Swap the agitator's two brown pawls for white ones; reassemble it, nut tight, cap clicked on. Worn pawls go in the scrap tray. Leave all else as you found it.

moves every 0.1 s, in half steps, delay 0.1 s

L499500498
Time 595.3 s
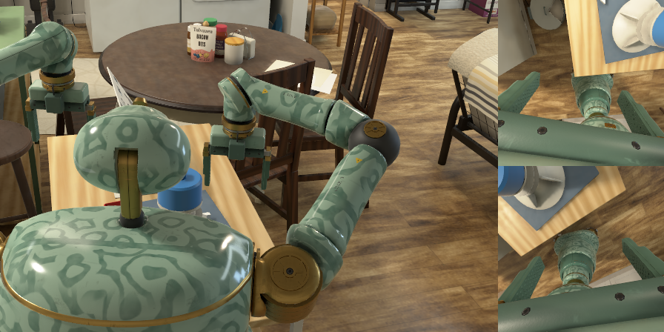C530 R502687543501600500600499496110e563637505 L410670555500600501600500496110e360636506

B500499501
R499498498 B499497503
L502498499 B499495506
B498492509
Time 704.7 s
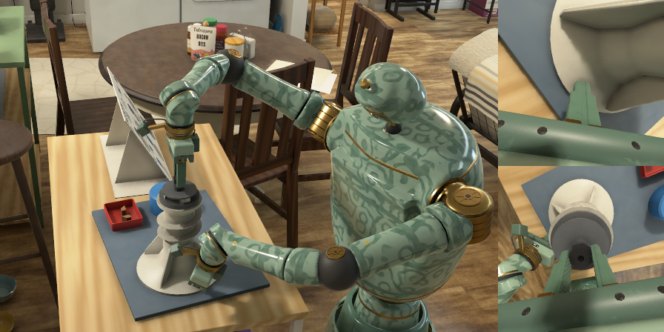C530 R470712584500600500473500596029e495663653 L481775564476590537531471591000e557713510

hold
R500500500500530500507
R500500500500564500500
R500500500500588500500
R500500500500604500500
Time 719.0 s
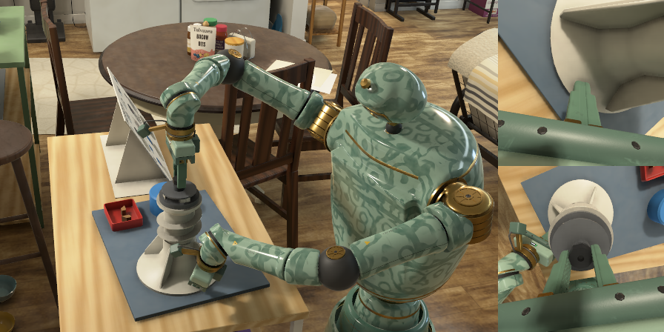C530 R470713584499600501475499597029e495663653 L481775564476590537531471591000e557714511

R500500500498604501500
R500500500498612501500
R498500501500614500500
R498500501500612500500
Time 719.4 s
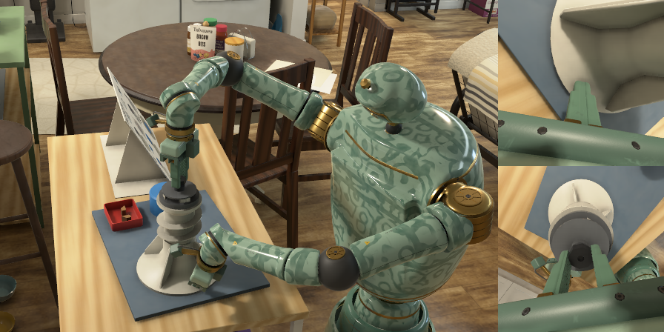C530 R470713584500600501548500588029e494664653 L481775564476590537531471591000e557714511

R500500500498612501500
R500500500498614501500
R501500502500614500500
R501500502500612500500
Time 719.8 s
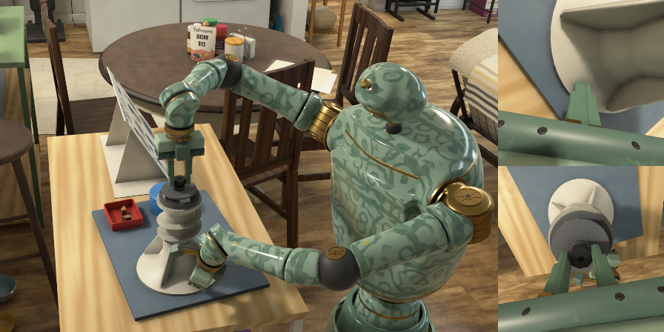C530 R470713584500600500598500520029e493667653 L481775564476590537531471590000e557714511

R501500502500612500500
R501500502500614500500
R501500502500614500500
R501500502500612500500
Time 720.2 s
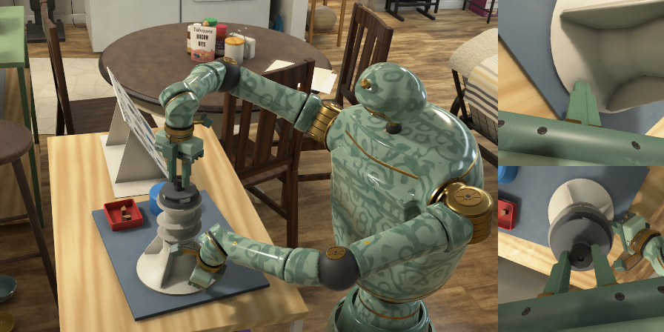C530 R469713584500600500579500438029e492669653 L481775564476590537531471590000e557714511

R503500501500612500500
R503500501500614500500
R503500501500612500500
R503500501500614500500
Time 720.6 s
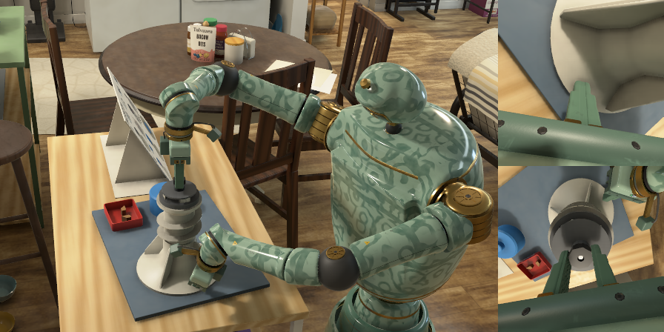C530 R469713584500600500504500400029e491672653 L481775564476590537531471590000e557714511

R503500501500614500500
R502500499500612500500
R502500499498612501500
R500500500498614501500
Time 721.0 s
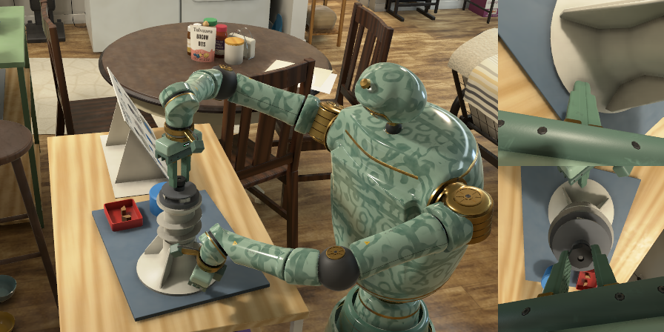C530 R469713584500600501426501433029e490675652 L481775564476590537531471591000e557714511

R500500500500614500500
R500500500501612502500
R500500500501604502500
R500500500500566500500
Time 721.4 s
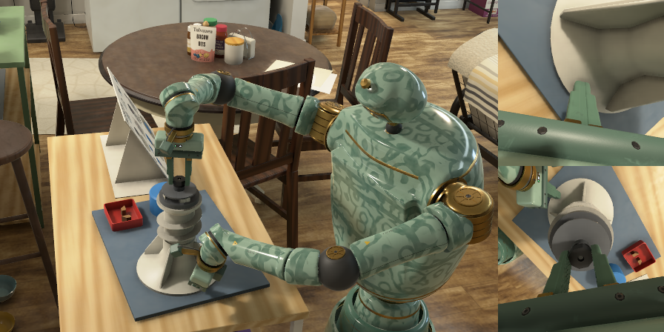C530 R470713584500600501401500513029e489678652 L481775564476590537531471591000e557714511

hold
hold
hold
R500500500500482500510
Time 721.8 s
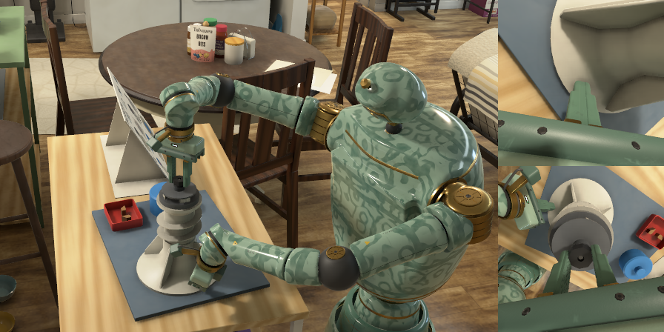C530 R470713584500600501409500541029e489679651 L481775564476590537531471591000e557714511

R500500500500460500508
R500500500500428500500
R498500501500398500500
R500498500500386500500
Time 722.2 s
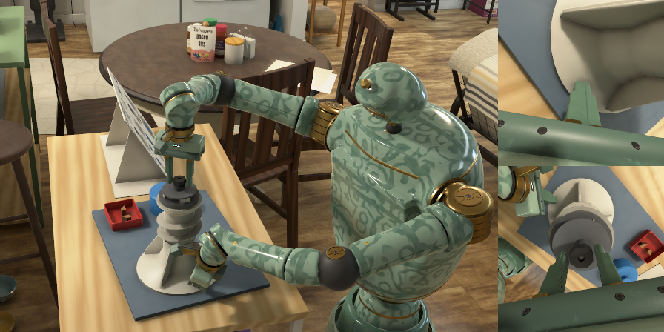C530 R470713584500600501401500511037e489678652 L481775564476590537531471591000e557714511

R500500500500384500500
R500500500500386500500
R500500500500384500500
R500500500500384500500
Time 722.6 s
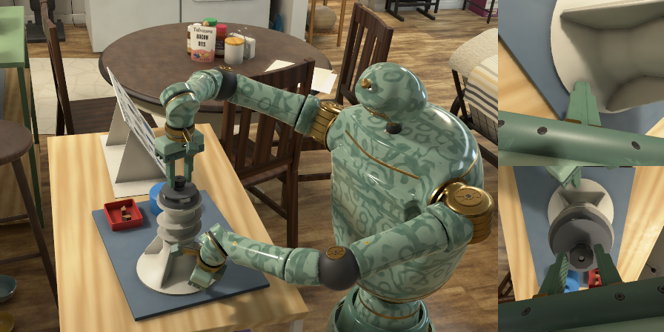C530 R470713584499600500428500430037e490674652 L481775564476590537531471591000e557714511

R500498500500384500500
R499500498502384499500
R499500498502386499500
R498500501500384500500
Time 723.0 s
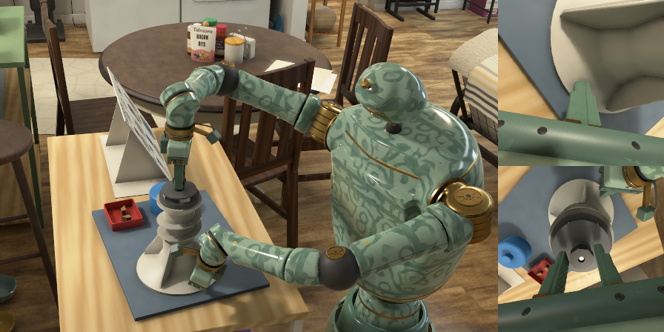C530 R470713584500600501509501400037e491671653 L481775564476590537531471591000e557714511

R498498501500384500500
R501500502500386500500
R500500500500384500500
R500500500500384500500
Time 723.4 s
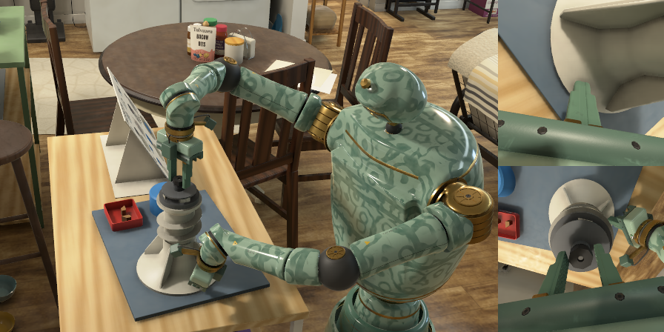C530 R470713584499600501583501445037e492668653 L481775564476590537531471591000e557714511

R499498498500386500500
R500500500502386499500
R500500500502384499500
R500500500499384498500
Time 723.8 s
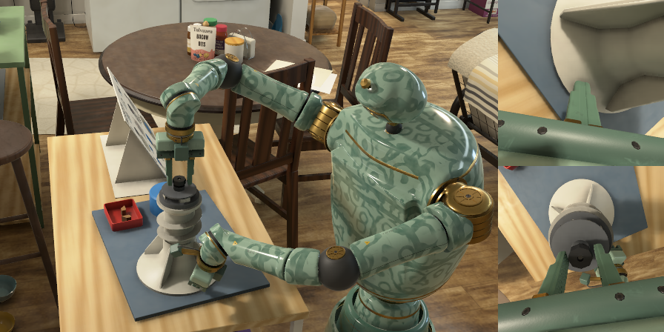C530 R470713584499600501596501529037e493666653 L481775564476590537531471591000e557714511

R500500500499384498500
R498500501500384500500
R498500501500384500500
R500500500500386500500
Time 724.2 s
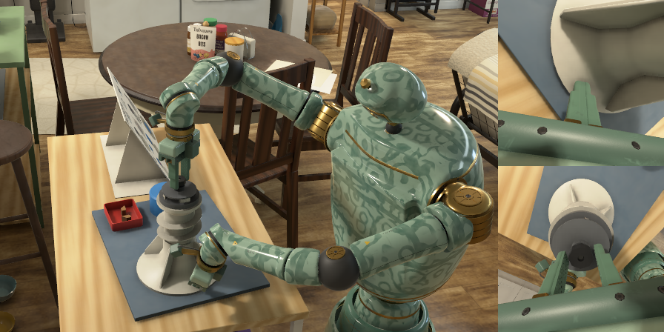C530 R470713584500600500537500593037e494664653 L481775564476590537531471591000e557714511

R500500500500392500500
R500500500502434499500
R500500500500478500500
hold
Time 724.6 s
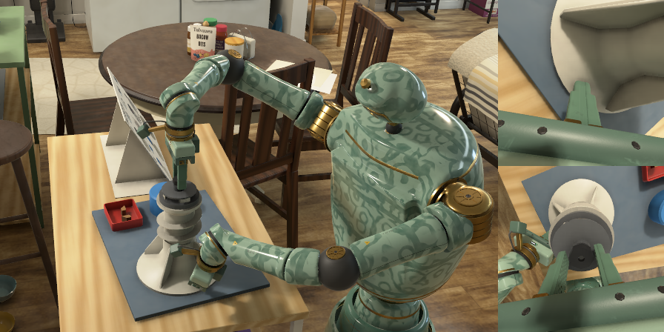C530 R470713584500600501466499594037e495663652 L481775564476590537531471591000e557714511

hold
R498500501500502500489
hold
hold
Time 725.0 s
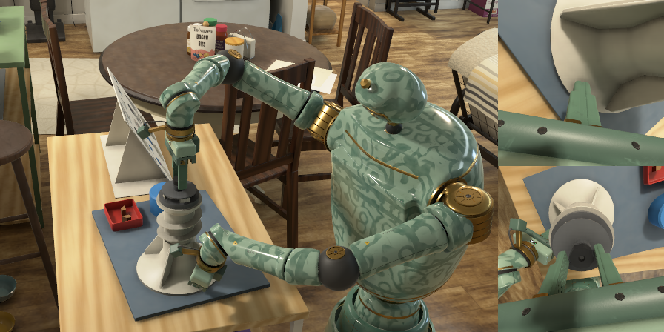C530 R470713584500600500465500594037e495663653 L481775564476590537531471591000e557714511

hold
R500500500500516500500
R500500500500546500500
R500500500500576500500
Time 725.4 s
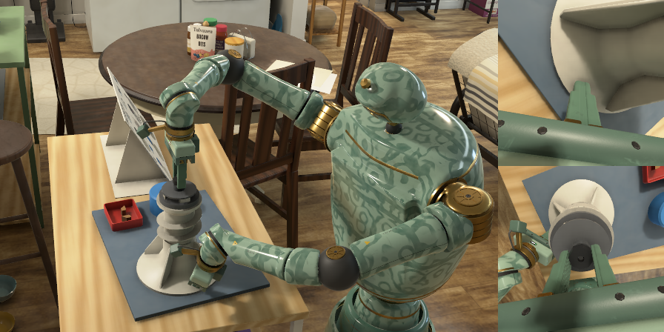C530 R469713584500600500469500595029e495663653 L481775564476590537531471591000e557714511

R500500500500598500500
R500500500500608500500
R500500500500612500500
R500500500500614500500
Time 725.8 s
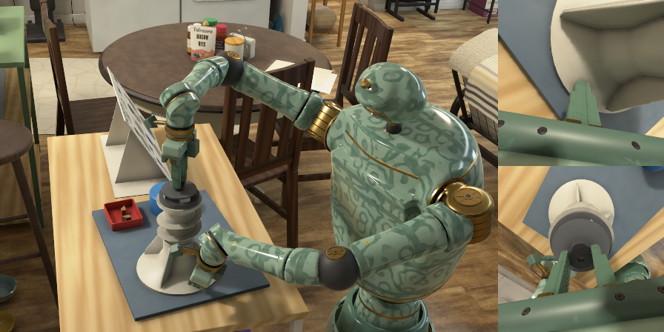C530 R469713584499600500538500593029e494665653 L481775564476590537531471591000e557714511

R500500500500614500500
R500500500500614500500
R500500500498612501500
R500500500498612501500
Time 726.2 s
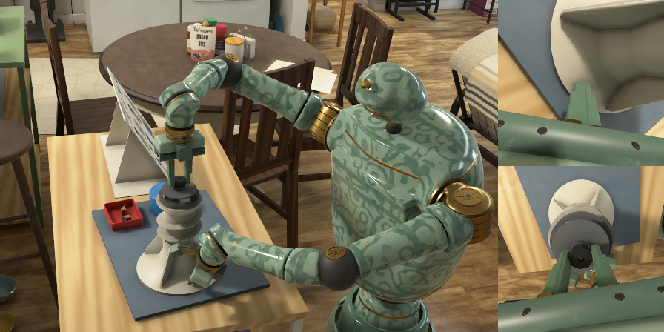C530 R469713584499600501595500530029e493666653 L481775564476590537531471591000e557714511

R500500500500612500500
R500500500500614500500
R500500500500614500500
R500500500500612500500
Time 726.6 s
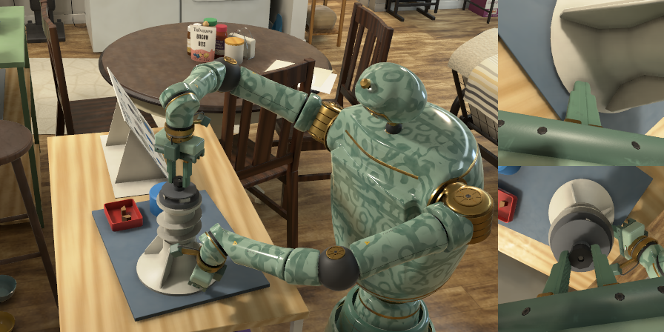C530 R469713584499600501585501447029e492669653 L481775564476590537531471591000e557714511

R500500500498612501500e499504503
R500500500498614501500
R500500500500614500500
R500500500500612500500
